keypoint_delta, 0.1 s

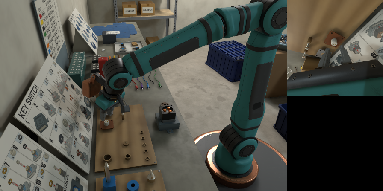R -157 536 695, -29 93 21, -59 0 -81, 30. Camera 596, -1 54 84, 100 1 0

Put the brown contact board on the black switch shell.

R500526500500501500500501500
